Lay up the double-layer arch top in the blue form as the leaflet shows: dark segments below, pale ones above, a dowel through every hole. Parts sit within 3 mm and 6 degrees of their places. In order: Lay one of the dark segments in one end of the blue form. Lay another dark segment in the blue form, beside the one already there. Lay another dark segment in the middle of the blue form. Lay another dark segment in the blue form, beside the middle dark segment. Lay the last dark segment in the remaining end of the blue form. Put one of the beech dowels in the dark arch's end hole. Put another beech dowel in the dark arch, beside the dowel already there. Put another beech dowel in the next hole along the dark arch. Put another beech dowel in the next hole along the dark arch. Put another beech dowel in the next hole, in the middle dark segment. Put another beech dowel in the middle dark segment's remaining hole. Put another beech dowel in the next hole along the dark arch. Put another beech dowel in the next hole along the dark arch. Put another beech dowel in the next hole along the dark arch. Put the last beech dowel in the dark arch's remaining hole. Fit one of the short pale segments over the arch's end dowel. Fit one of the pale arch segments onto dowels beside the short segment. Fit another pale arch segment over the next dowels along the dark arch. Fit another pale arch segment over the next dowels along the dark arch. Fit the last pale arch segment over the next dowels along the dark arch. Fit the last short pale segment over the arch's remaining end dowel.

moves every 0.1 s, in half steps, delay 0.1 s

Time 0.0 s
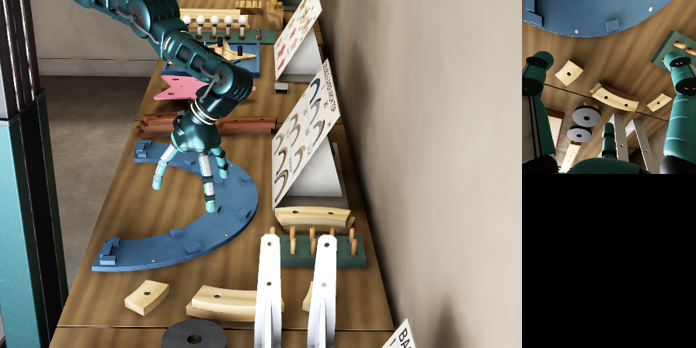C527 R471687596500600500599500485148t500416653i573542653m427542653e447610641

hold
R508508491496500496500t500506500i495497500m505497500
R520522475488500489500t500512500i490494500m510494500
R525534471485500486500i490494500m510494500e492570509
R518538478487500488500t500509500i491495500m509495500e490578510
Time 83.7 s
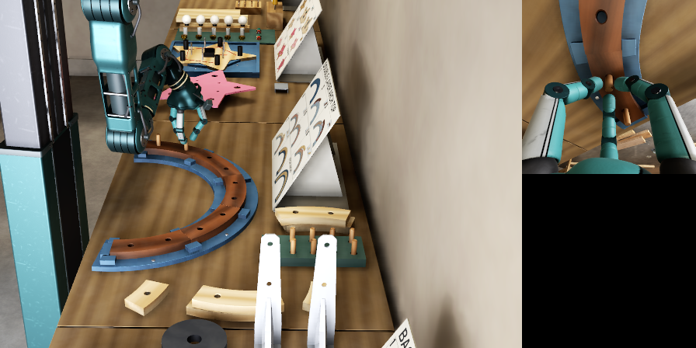C527 R455718735500600500404500472028t500477652i519511652m481511652e424692674

R548472419500524500500
R560490398500528500500
R566498389499528499500
R564500390499528499500
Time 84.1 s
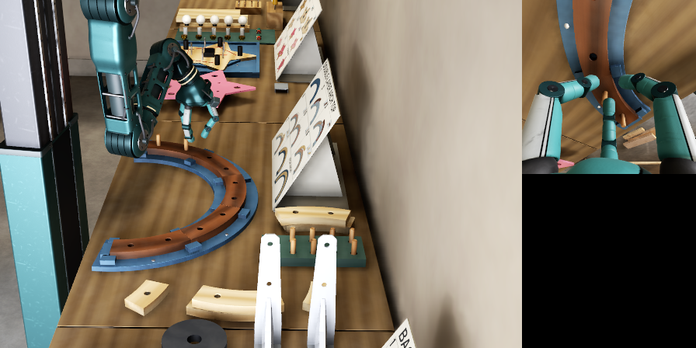C527 R464714718500600501401500488032t500476652i521512652m479512652e423693665

R566500392499530499500
R566502392499530499500
R567502390499530499500
R567502390499530499500
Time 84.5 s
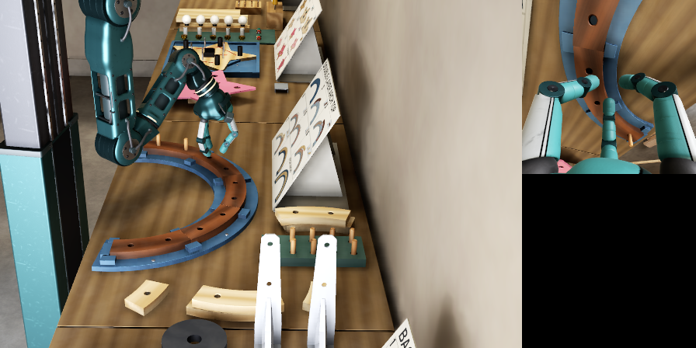C527 R479714693500600501401499511032t500476652i521512652m479512652e420693660

R566500389499530499500
R566500389499528499500
R567500390497528500500
R570500390497530500500
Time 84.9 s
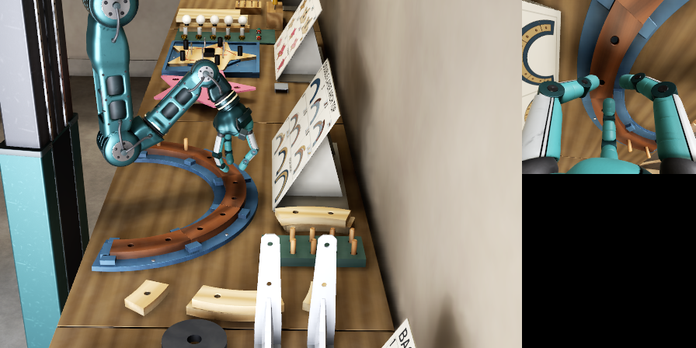C527 R493714670499600501405499531032t500476652i521512652m479512652e423693662

R569500389497530497500
R569502389497530497500
R569500389499530499500
R569500389497528500500
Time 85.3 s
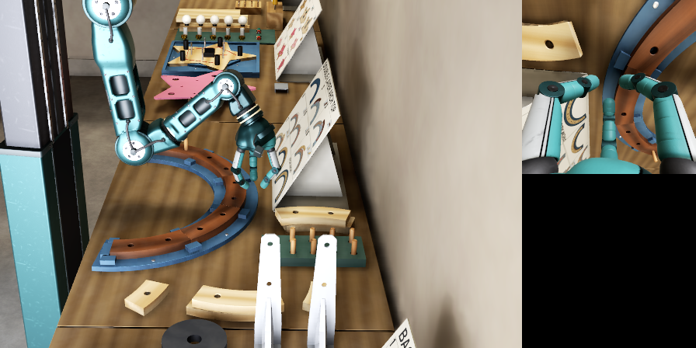C527 R504714650500600501413499549032t500476652i521512652m479512652e436692660

R566500392497528500500
R563502397499528499500
R557504410499524499500
R546510428499520499500
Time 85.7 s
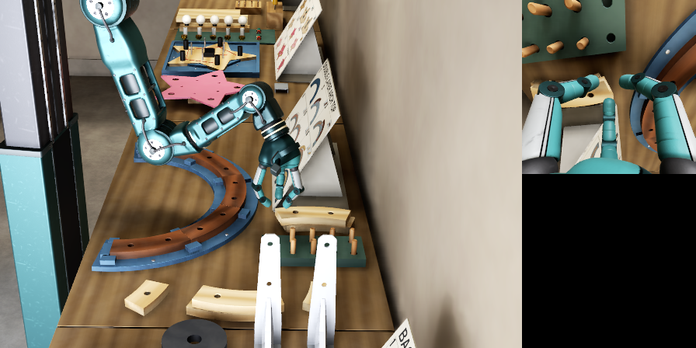C527 R517714628499600501424499565032t500476652i521512652m479512652e450688653

R530520454497514497500
R515530475497510497500
R505522491
hold
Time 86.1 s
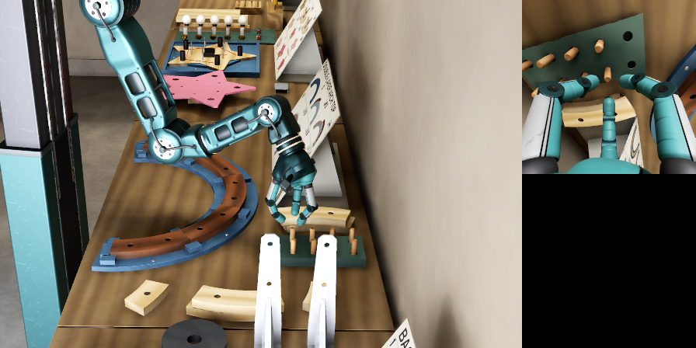C527 R522719619500600500430500572032t500476652i521512652m479512652e452687651

R501500501
hold
hold
hold
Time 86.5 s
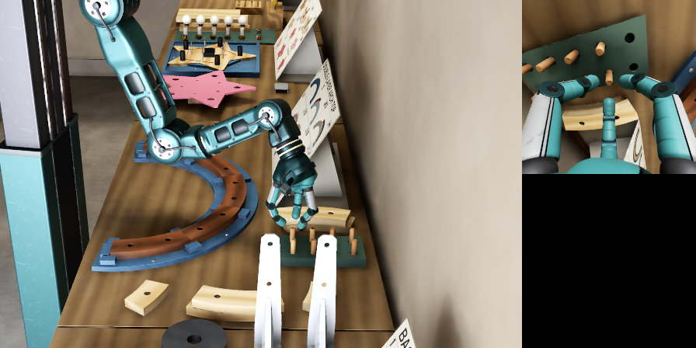C527 R523719619500600500430500572032t500476652i521512652m479512652e452687651

R499516501t500504500i496498500m504498500
R500530503
R500534503t500504500i496498500
R500528500t500504500i496498500m504498500
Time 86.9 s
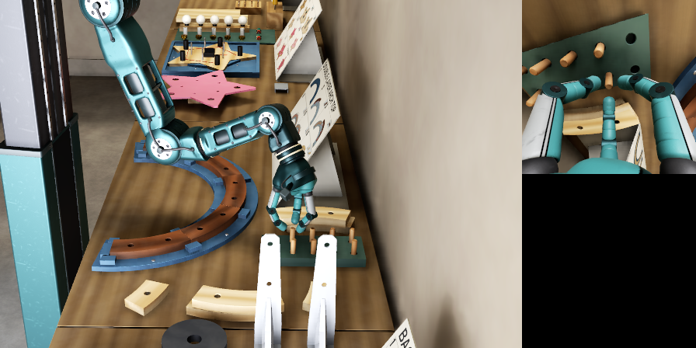C527 R523724620500600500430500572025t500480652i518510652m482510652e451687652

R500522500t500504500i496498500m504498500
R501514499500500500500t500504500i496498500m504498500
R500506500t500504500i496498500m504498500
Rt500504500i496498500m504498500
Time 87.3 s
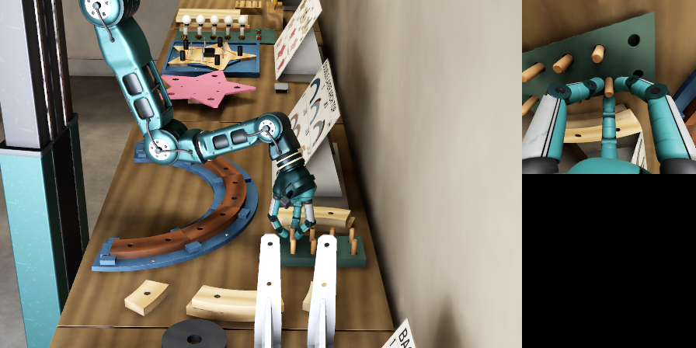C527 R523727620500600500430500572015t500484652i514508652m486508652e450688652

Rt500504500i496497500m504498500
R500500500t500504500i496497500m504498500
Rt500502500i498499500m504497500
Rt500502499i496498498m504498498
R500496500t500505497i492496495m507496495
